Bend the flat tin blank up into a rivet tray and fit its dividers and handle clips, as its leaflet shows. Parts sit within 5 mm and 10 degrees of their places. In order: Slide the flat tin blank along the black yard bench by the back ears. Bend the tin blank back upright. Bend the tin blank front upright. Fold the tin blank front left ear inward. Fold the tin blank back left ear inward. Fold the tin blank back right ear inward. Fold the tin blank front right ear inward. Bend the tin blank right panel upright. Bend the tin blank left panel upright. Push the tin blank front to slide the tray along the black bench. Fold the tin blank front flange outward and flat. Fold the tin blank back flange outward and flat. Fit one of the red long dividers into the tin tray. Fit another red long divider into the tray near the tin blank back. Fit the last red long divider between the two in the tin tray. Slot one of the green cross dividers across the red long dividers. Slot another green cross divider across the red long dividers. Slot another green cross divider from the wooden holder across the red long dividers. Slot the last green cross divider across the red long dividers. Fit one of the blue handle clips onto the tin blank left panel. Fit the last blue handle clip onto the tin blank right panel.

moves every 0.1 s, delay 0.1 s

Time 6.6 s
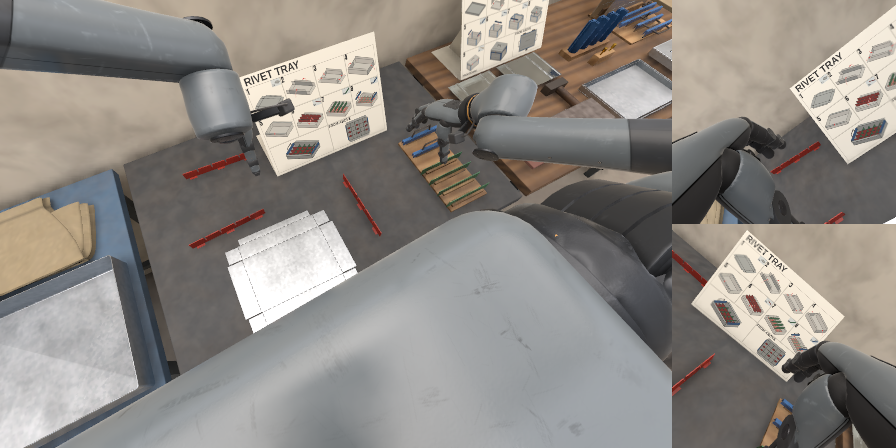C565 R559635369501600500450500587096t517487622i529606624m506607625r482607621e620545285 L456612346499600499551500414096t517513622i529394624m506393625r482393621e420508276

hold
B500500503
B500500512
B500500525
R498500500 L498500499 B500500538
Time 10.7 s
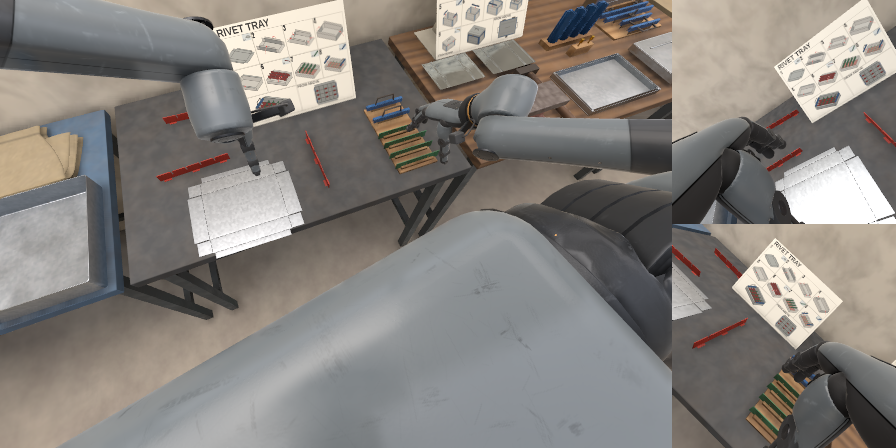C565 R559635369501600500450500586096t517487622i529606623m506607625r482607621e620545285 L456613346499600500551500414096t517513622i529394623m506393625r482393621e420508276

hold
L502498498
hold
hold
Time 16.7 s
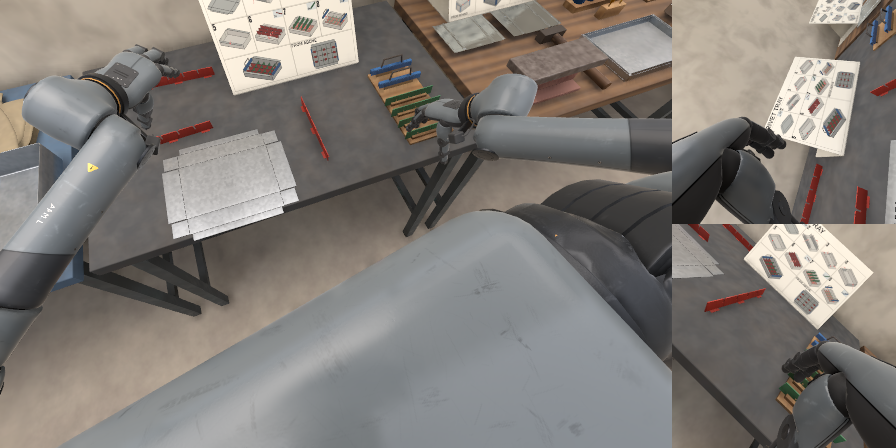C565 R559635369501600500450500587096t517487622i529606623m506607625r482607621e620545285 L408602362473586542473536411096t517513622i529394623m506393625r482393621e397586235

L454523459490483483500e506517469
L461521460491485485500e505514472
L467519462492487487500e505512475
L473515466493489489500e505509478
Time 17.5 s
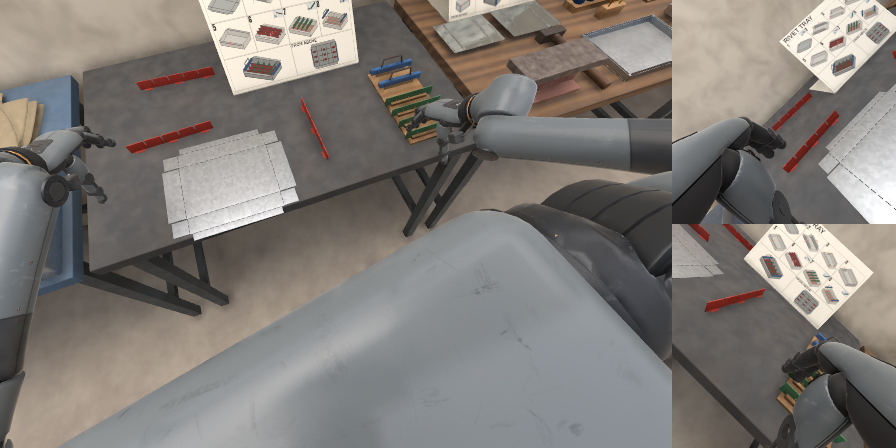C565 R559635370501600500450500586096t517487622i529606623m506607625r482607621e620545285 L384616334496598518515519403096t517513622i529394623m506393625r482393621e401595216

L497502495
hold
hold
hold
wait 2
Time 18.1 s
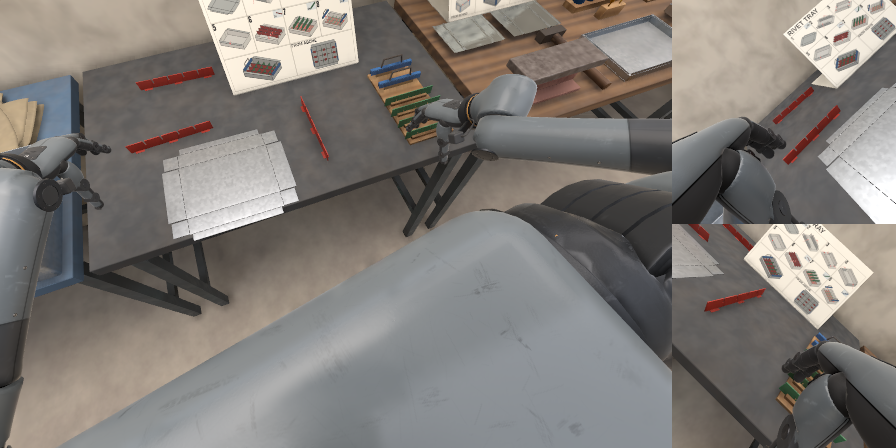C565 R559635370501600500450500587096t517487622i529606623m506607625r482607621e620545285 L383617332497598517517518403096t517513622i529394623m506393625r482393621e401595215

R499501501501501500500
R497502502501502500500e500514496
R494503504502503499500e500523493
R489503505502503499500e497532494
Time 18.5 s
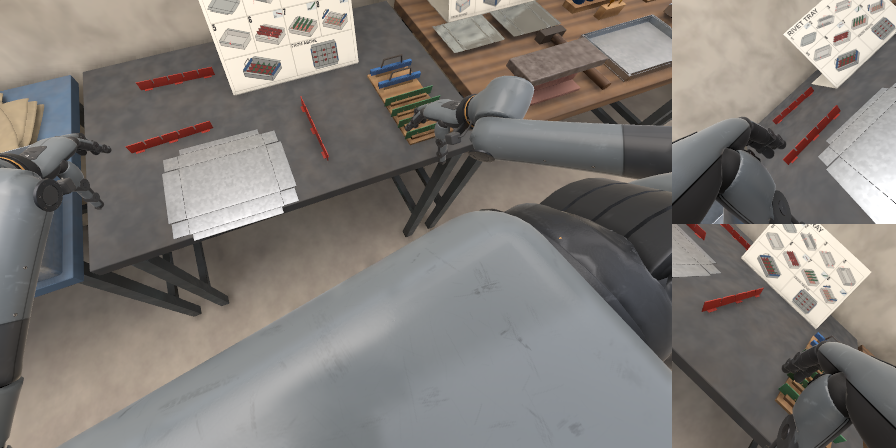C565 R558636371502600502452499588096t517487622i529606623m506607625r482607621e619551284 L383617332497598517517518403096t517513622i529394623m506393625r482393621e401595215

R481504505502503500500e493541495
R471505505503503500500e488549496
R460504505503503501500e481554500
R448499505503502502500e472557505
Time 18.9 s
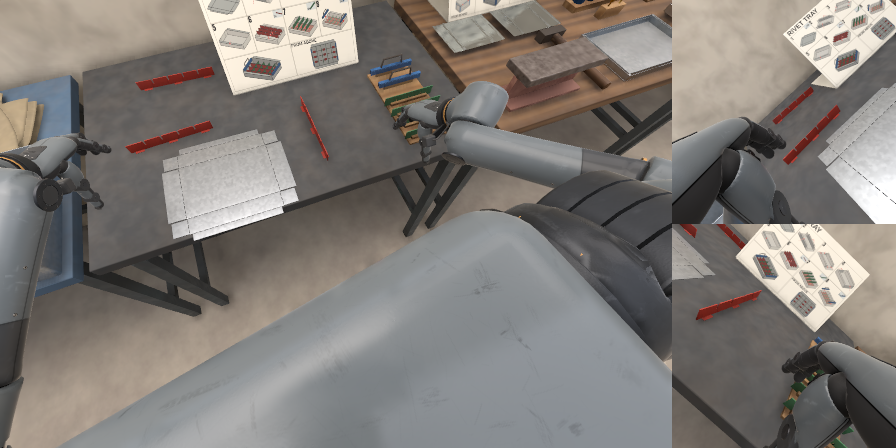C565 R546638373501600505457496590096t517487622i529606623m506607625r482607621e614571282 L383617332497598517517518403096t517513622i529394623m506393625r482393621e401595215

R437494504503500503500e464556510
R429488502503499503500e457553515
R425481498503498503500e451546518
R425475495503497503500e449538518
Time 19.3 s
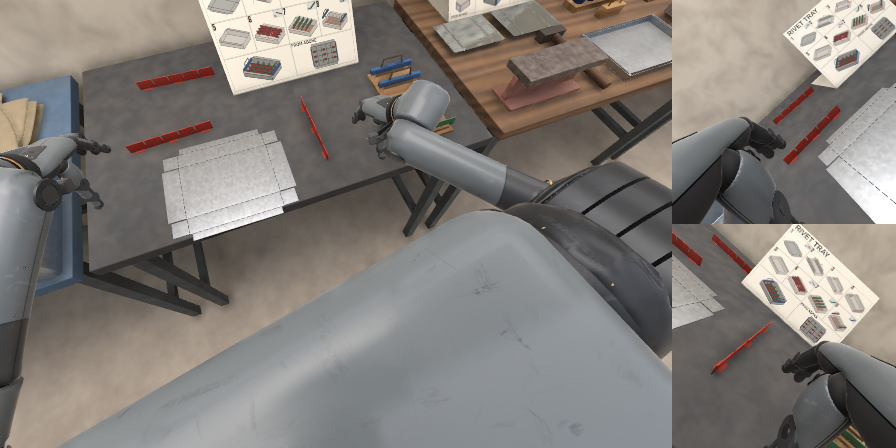C565 R516633374497600509456490589096t517487622i529606623m506607625r482607621e596594288 L383617332497598517517517403096t517513622i529394623m506393625r482393621e401595215

R430471492503496503500e450530518
R440470490503496503500e455522516
R451472490503496503500e462515512
R465479492503497502500e472509509
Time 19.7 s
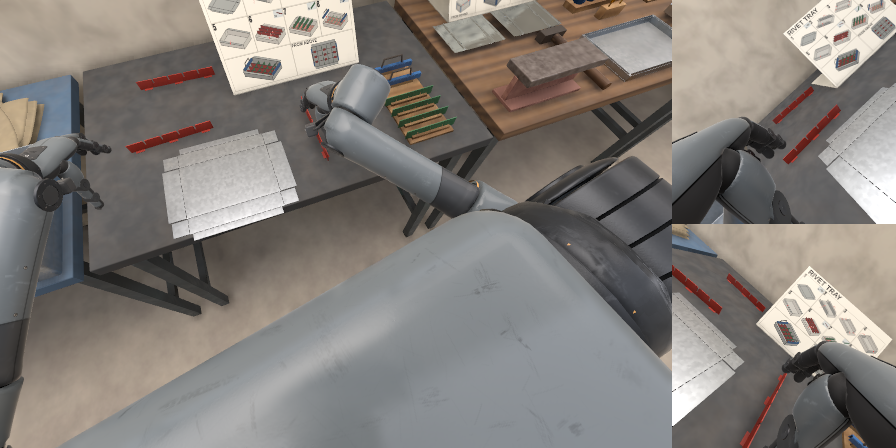C565 R489620370493599514452485586096t517487622i529606623m506607625r482607621e576604295 L383617332497598517517518403096t517513622i529394623m506393625r482393621e402595215

R480487494e483505505
R491494497
hold
hold
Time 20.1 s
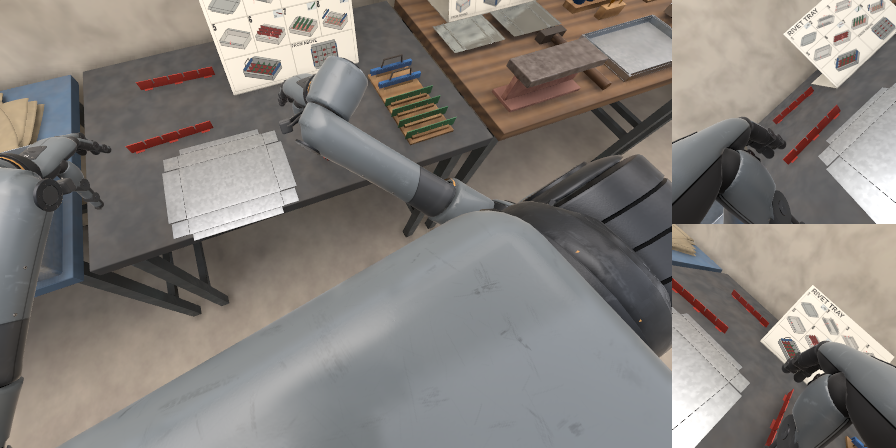C565 R483617369492599515451483585096t517487622i529606623m506607625r482607621e571605297 L383617332497598517517518403096t517513622i529394623m506393625r482393621e401595215

hold
hold
Lt502499500i500499499
Lt527482503i501490496m500494499r500498500
Lt554453493i502481490m500481496r499489496
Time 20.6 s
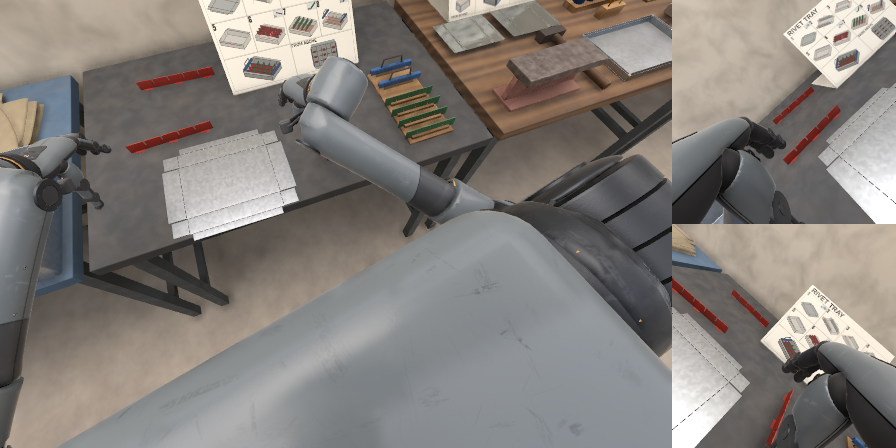C565 R483617369492599515451483585096t517487622i529606623m506607625r482607621e572605297 L383617332497598517517518403096t519511622i529394623m506393625r482393621e401595215

Lt556425474i504469478m500468488r498476488
Lt524413456i503474478m500468484r497474484
Lt490430460m500479486r498477483
Lt478460477i501494493m500490491
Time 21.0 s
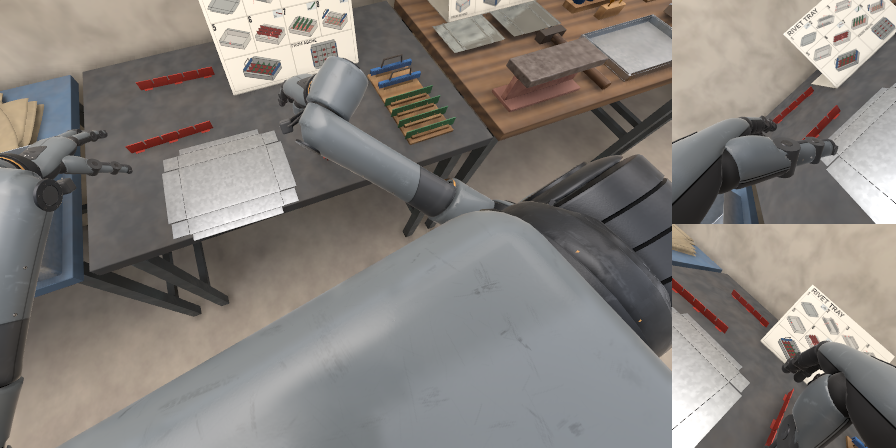C565 R483617369492599515451483585096t517487622i529606623m506607625r482607621e572605297 L383617332497598517517518403049t582425589i533361601m506357611r479367607e401595215

Lt488487493i500498498m500495495r499494494
Lt493500503i499505506m500514510r500501501
Lt492509512i498515514m500563520r504542521
Lt485515516i497526520m500601490r508591506
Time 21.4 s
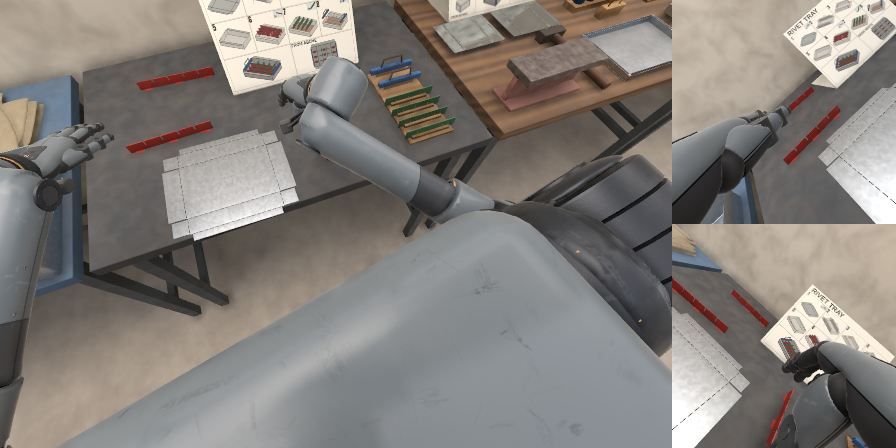C565 R483617369492599515451483585096t517487622i529606623m506607625r482607621e572605297 L383617332497598517517518403024t562402579i533361601m506361613r479360602e401595215

Lt477516513m500585447r508596460
Lt482512507i499513507m500542445r504557442
Lt490507502i499509504
Lt495505501
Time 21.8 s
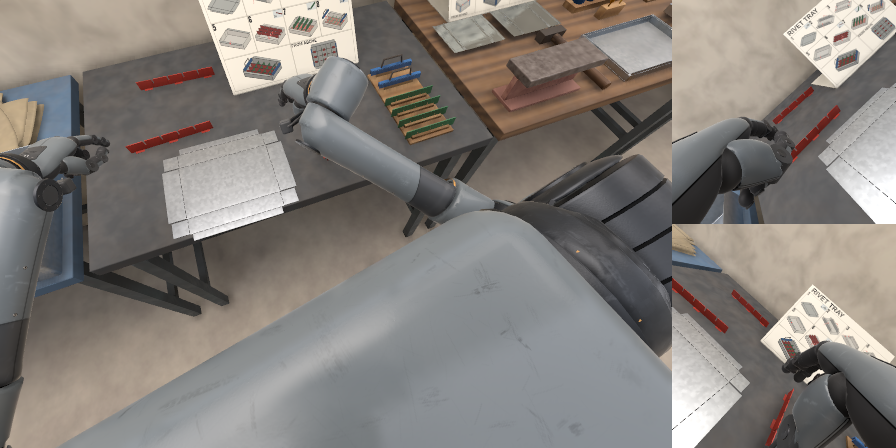C565 R483617369492599515451483585096t517487622i529606623m506607625r482607621e572605297 L383617332497598517517518403000t539419594i530386618m506460571r487464569e401595215

Lm500499495r500499494
Rt502501501i500501499 Lm500499496r500499496
Rt527518503i501510496m500506499r500502499
Rt554547493i502519490m500519496r499511496
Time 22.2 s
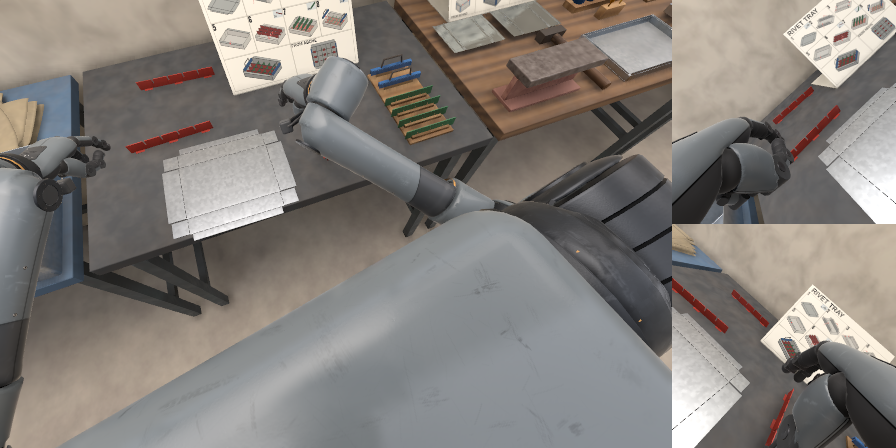C565 R483617369492599515451483585096t519489622i529606623m506607625r482607621e572605297 L383617332497598517517518403000t536423594i530390620m506459565r487463560e401595215

Rt556575474i504531478m500529490r498524488
Rt524587456i503526478m500535481r497527484
Rt490570460m500522486
Rt478540477i501506493m500510491r499510492
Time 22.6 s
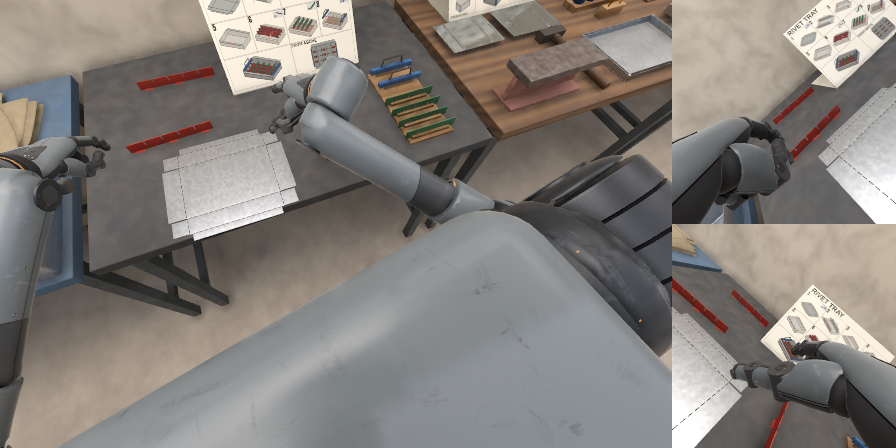C565 R483617369492599515451483585050t582575589i533639601m506644610r479633607e572605297 L383617332497598517517518403000t535423594i530390620m506459564r487462560e401595215

Rt489513493i500502498m500504496r499506495
Rt494500503i499495506m500485511r500498502
Rt492491512i498485514m500432519r504458519
Rt484485516i497474520m500397487r508410503
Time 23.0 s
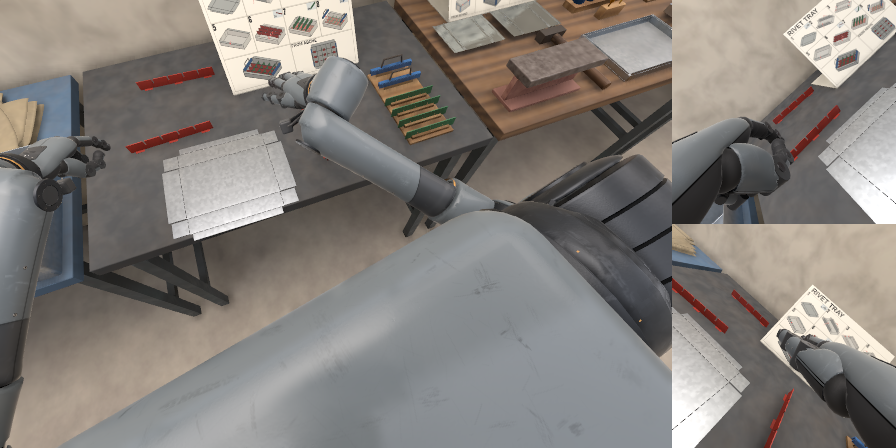C565 R483617369492599515451483585025t563598579i533639601m506638614r479636605e571605297 L383617332497598517517518403000t535423594i530390620m506459564r487462560e401595215

Rt477484513m500416450r507408457
Rt481488508i499487507m500462444r504446440
Rt488493502i499491504m500494469r500488457
Rt496495502
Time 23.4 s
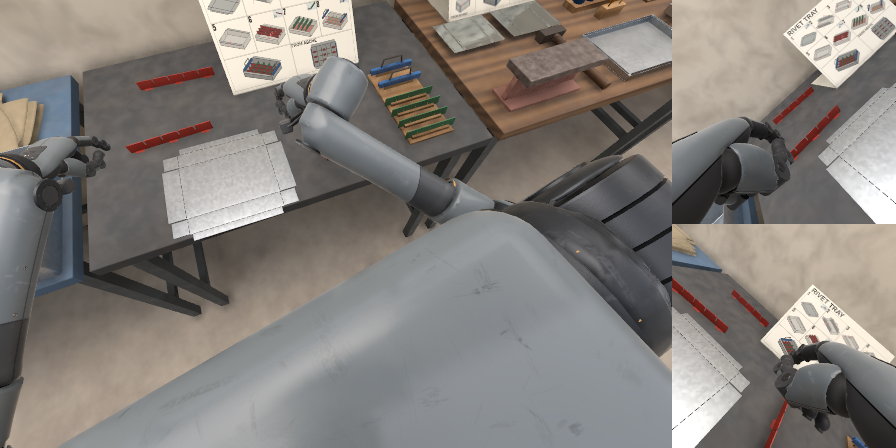C565 R483617369492599515451483585000t537580594i530613619m506540568r487537563e571605297 L383617332497598517517518403000t535423594i530390620m506459564r487462560e401595215

Rt498497501m500500496
R498502502m500500498 L501502503
R492507507t499499499 L502507510499500500500
R484513513499499500500 L503513520498500500500
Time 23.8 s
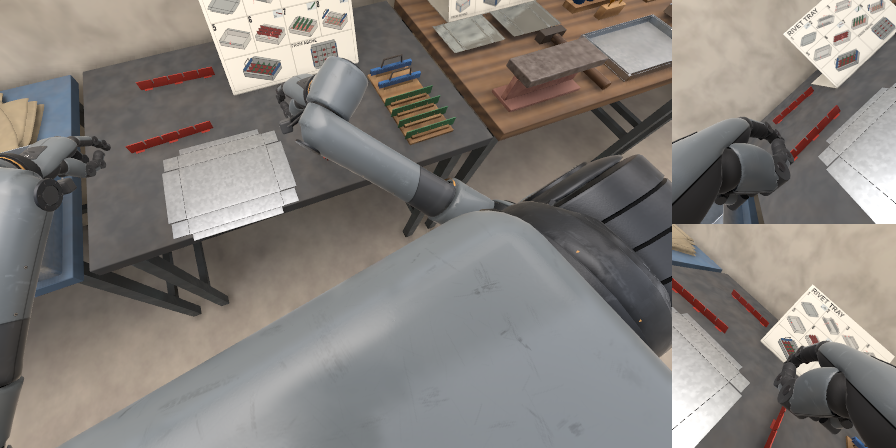C565 R483618370492599515451483585000t536577595i530610620m506540565r487538560e570606298 L383618333497598517517517403000t535423594i530390620m506459564r487462560e402595217

R475522522498499499500 L505521533498500500500
R468528528497500499500 L506528542498500500500
R466531530497500499500 L507531545497500500500
R470530528498500499500 L506530541497500500500
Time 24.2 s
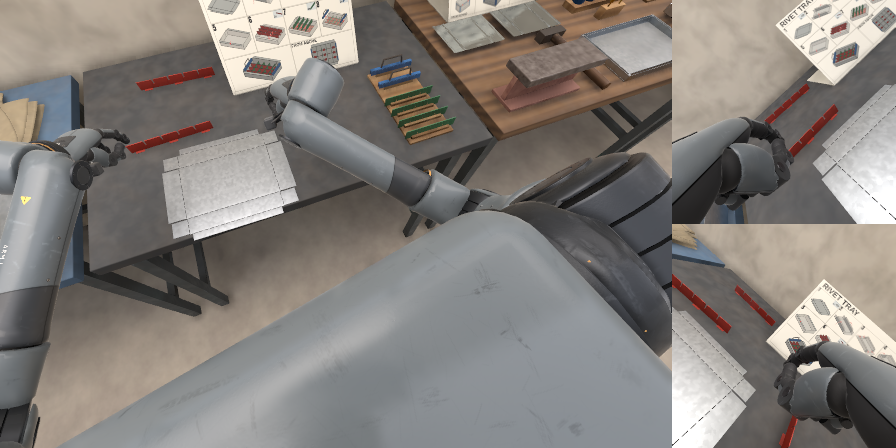C565 R472628379493599511450487586000t535577594i530610620m506540565r487538560e558605305 L385628348498599513518514402000t535423594i530390620m506459564r487462560e405595233

R477529523498500499500 L504529532498500500500
R484526516 L501526522498500500500
R491522511499500500500 L499522515
R495517508 L499516509499500500500
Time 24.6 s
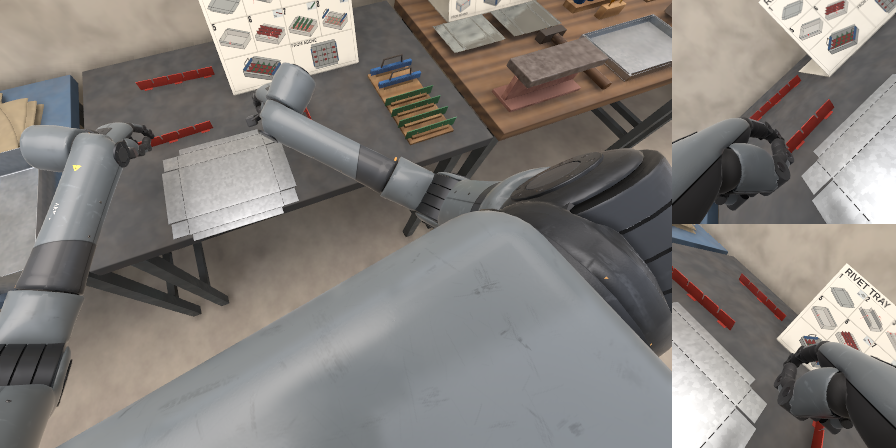C565 R463640388495600508450490586000t535577594i530610620m506540565r487538560e548603309 L386640360498600509517509402000t535423594i530390620m506459564r487462560e410592246

R498508504 L500508503
R500502500500500500500
hold
hold
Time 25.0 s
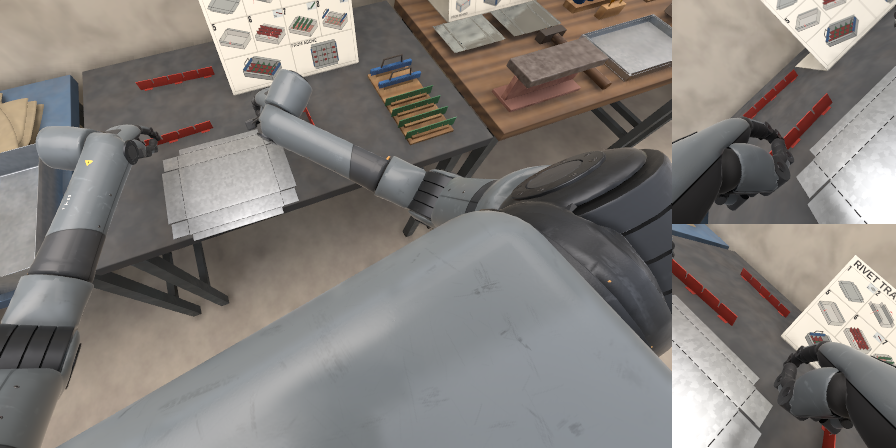C565 R462643390495600508450491586000t535577594i530610620m506540565r487538560e547603310 L386643362498600508517508402000t535423594i530390620m506459564r487462560e410592248

L499500500
L499501501
R501507501 L499507501
R502516502 L499516500
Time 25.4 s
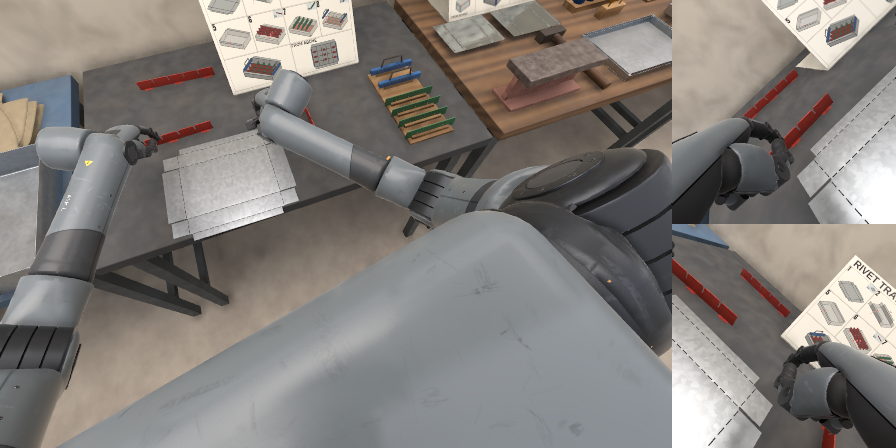C565 R462643390495600508450491586000t535577594i530610620m506540565r487538560e547603310 L386644362498600508517509402000t535423594i530390620m506459564r487462560e411592248

R503524503 L497525500
R504528504 L497529502
R503524503 L498523502
R501516502 L499515501
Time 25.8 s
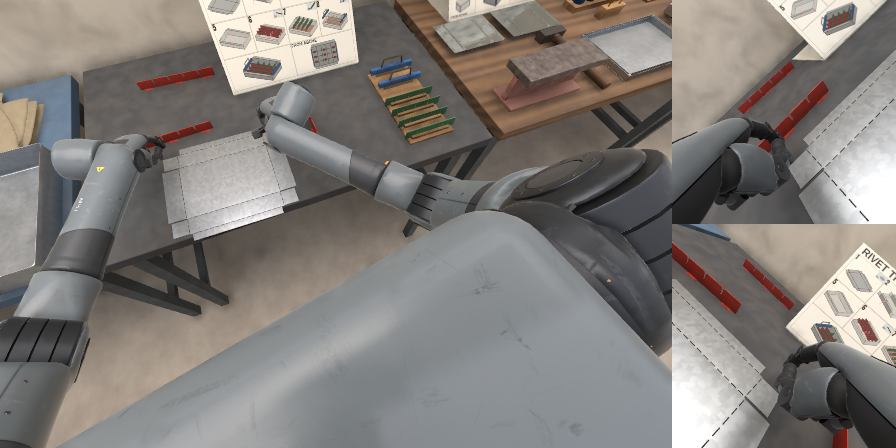C565 R464654391495600508450491586000t535577594i530610620m506540565r487538560e546604308 L385654362498600508518508402000t535423595i530390620m506459564r487462560e414592251

R500510500 L500509500
R500508499 L500508499
R500505499 L500505499
R500502500
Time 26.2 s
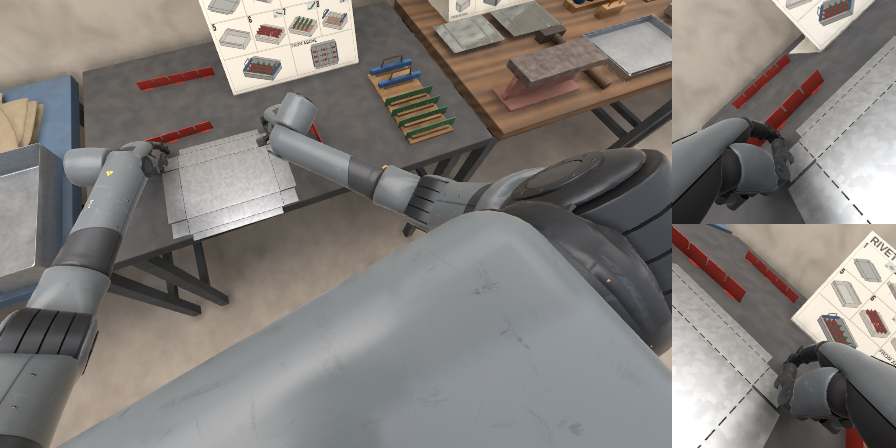C565 R464658391495600508450491586000t535577594i530610620m506540565r487538560e545604308 L384659362498600508518508402000t535423595i530390620m506459564r487462560e415592253

hold
L500500500
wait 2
R500501500 L501501500
R501504500 L501503500
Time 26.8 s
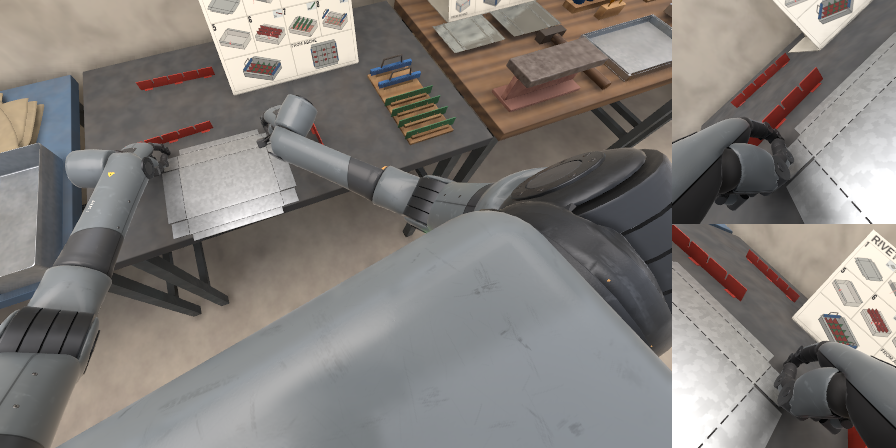C565 R464659391495600508450491586000t535577594i530610620m506540565r487538560e545604308 L384659362498600508518508402000t535423595i530390620m506459564r487462560e415592253

L501503499
R500501499
L500502499500500500500
L500501500
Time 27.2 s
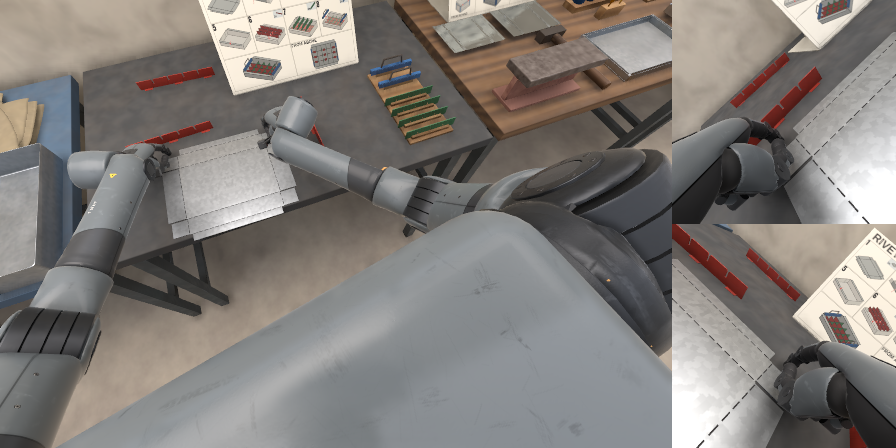C565 R464660391495600508450491586000t535577594i530610620m506540565r487538560e545604308 L385660362498600509518509402000t535423595i530389620m506459564r487462560e415592252

Li500501501
R500503501 L500501500
R500505501
R500505500
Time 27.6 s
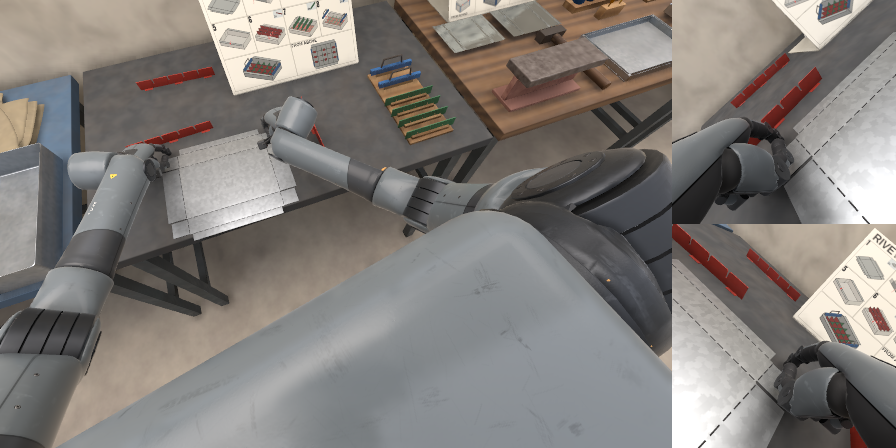C565 R464660392495600508450491586000t535577594i530610620m506540565r487538560e545604308 L385660363498600509518509402000t535423595i530389621m506459564r487462560e415592252

R500504500
R500504500499500499500
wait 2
R501504498 L501503498
R503504494i500499501 L502505494i500502500
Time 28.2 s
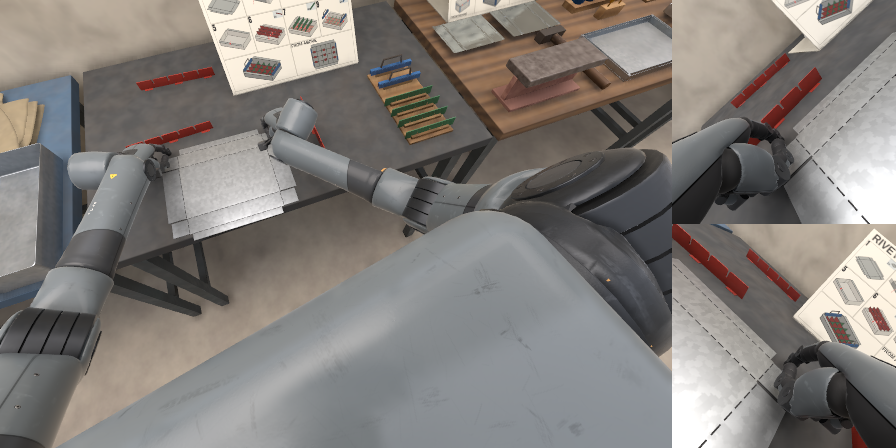C565 R463661392495599509450490586000t535577594i530611620m506540565r487538560e545604308 L385660363498600509518509402000t535423595i530389621m506459564r487462560e415593252

R505504489 L504505489
R506504485e512504494 L505504484499499500500i500505502
R507503482499499499500 L506504480i500505502
R508503481i499493503 L507503478
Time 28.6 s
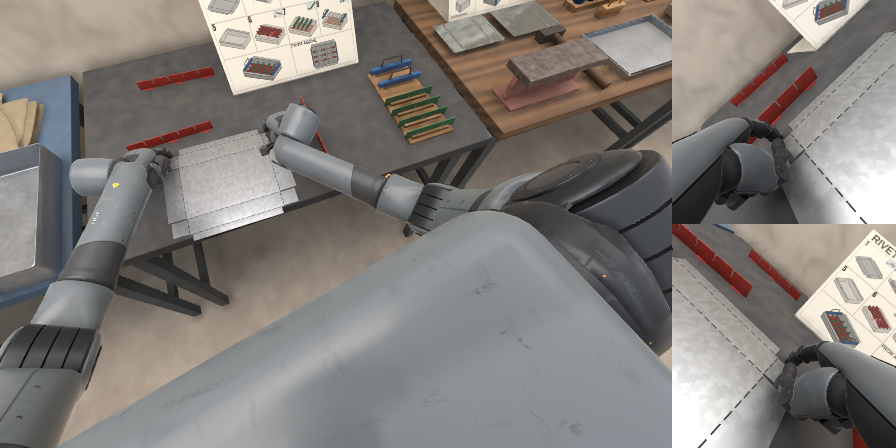C565 R466661386495599509449490586000t535577594i530615619m506540565r487538560e550606304 L387660356498599510519510402000t535423595i530386619m506459564r487462560e414597244

R508503480i499492503 L507503478i499507503
R508503480i499492503 L507503478
R508503480 L507504478498499499500i499508503
R509503481499499499500i499492503 L507504478i499509503
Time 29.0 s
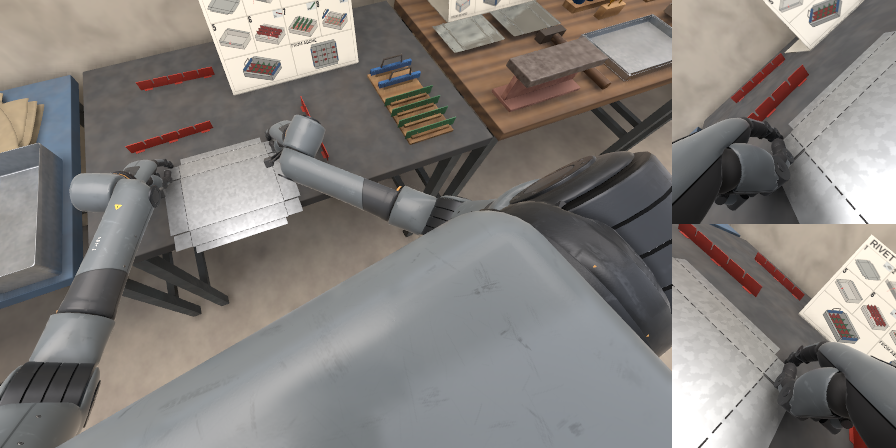C565 R468661379494599509449490585000t535577594i530613620m506540565r487538560e555609299 L390660349498599510519510402000t535423595i530386619m506459564r487462560e414602234

R508504481i499491503 L507504478i499510504
R508504481 L507504479
R506503484 L505504482498499500500i499510503
R505503488498499498500i499492503 L504504485
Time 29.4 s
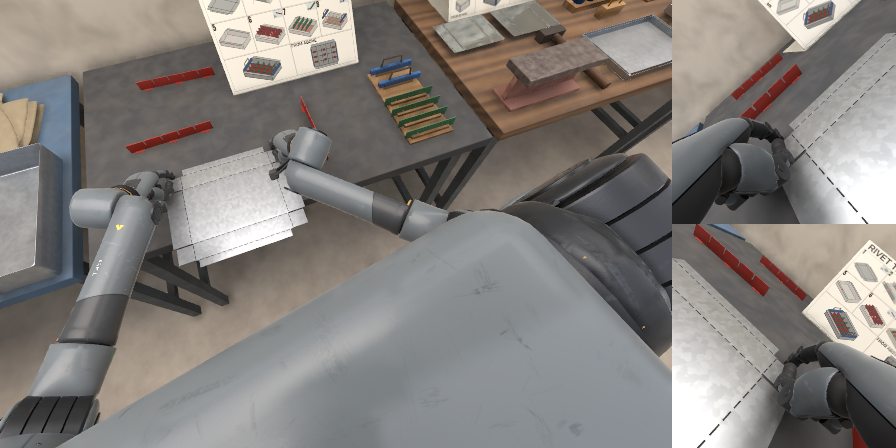C565 R471661371494599509448489585000t535577594i530611620m506540565r487538560e560610293 L393660341498599510520510402000t535423595i530388620m506459564r487462560e415604225

R503504493 L502504491i499509503
R502504497
hold
hold
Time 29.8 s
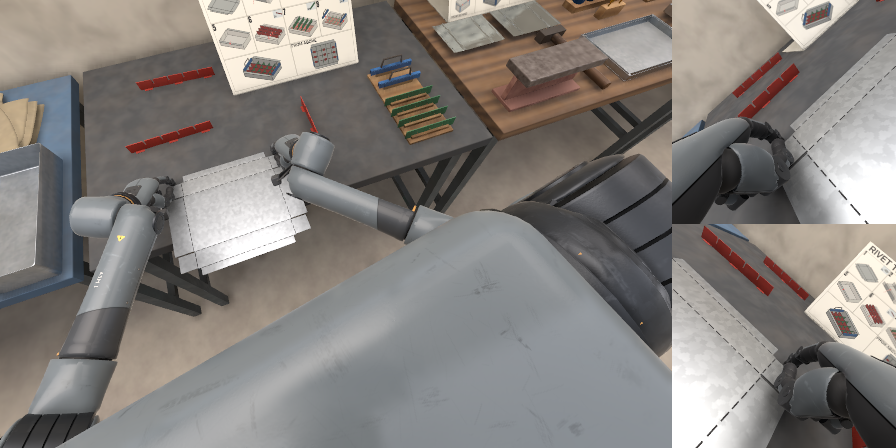C565 R472660369494599508448490585000t535577594i530610621m506540565r487538560e561610293 L394660338498599510520510403000t535423595i529390621m506459564r487462560e415605223

R500496501498499499500 L500496501498499500500
R499488502498497499500i499492503 L502488506497497499500
R499481492499495498500 L514484519496494499500
R501479478499494498500i500503499 L527483531496492500500i500497499
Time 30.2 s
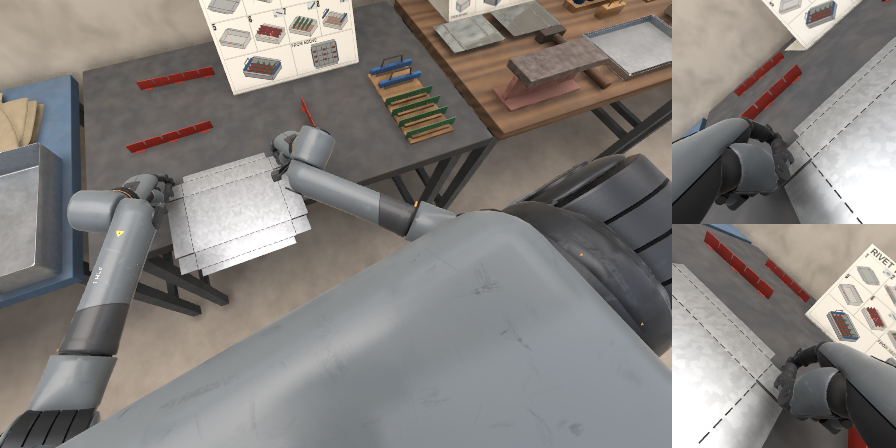C565 R472656367495600507444492583000t535577594i529603623m506540565r487538560e563609294 L397656341499600507525507403000t535423595i529397623m506459564r487462560e417605227

R504485464498493499500i501506498 L537488537497491500500i501494498
R506492455498493499500i501506498 L540492538497492500500i501493498e520494541
R505496451499494499500 L541495538497492499500e511487541
R504497451499494499500e519499481 L537496536498492499500e504481540
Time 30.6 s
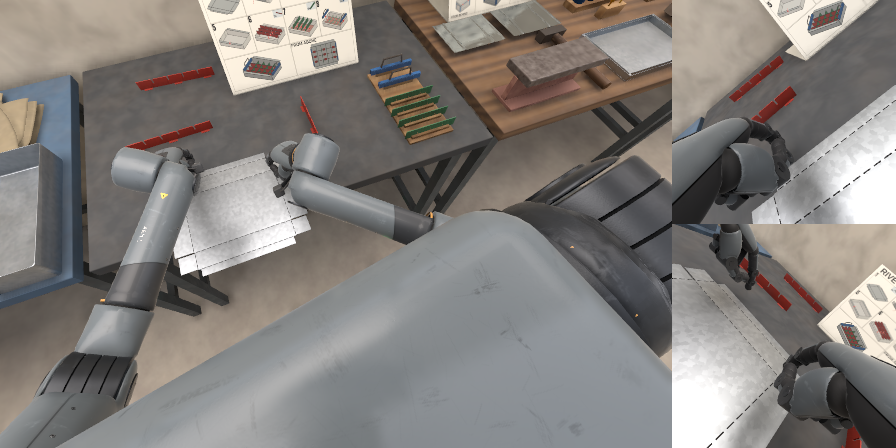C565 R473651349496600505436494577000t535577594i529609621m506540565r487538560e570610286 L413652358500600502537502407000t535423595i529390621m506459564r487462560e424602245

R504497452498493498500i500501499 L527498527498494500500e502482532
R504496451498493498500 L518498518499496500500e501485522
R504496451498494499500 L509499509500498500500e500492511
R504497451498494499500 L503499502
